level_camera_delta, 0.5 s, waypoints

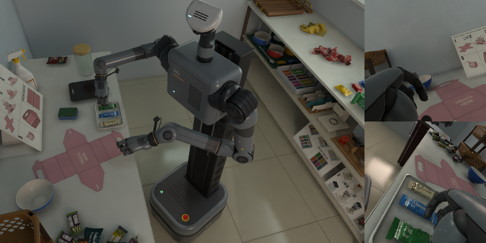R -350 1169 1207, 0 100 0, 8 0 -100, 25, tips 17 17 108, 27 75 109, 6 44 75, -13 41 66. L -184 1066 814, -55 82 14, 76 42 49, 13, tips 18 -26 107, 26 -67 109, 6 -44 75, -13 -41 67. Base. Camera 1209, 5 73 68, 100 -7 0

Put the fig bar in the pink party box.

R499536499500500500501t500499500i500500500m500500501r500500501 L500500500500501500501t500500500i500500500m500500500r500500500 B500500500
